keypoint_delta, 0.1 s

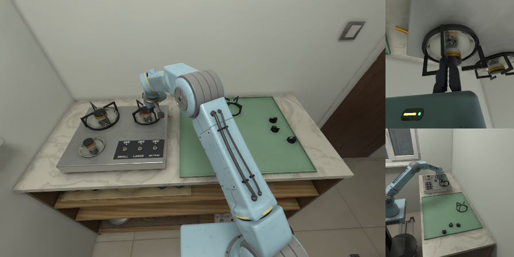R -205 545 632, -25 94 22, -68 0 -74, 4. Base. Camera 1542, 0 73 68, 100 0 0

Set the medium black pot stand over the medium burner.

R500506500497499497503499503 B500500500
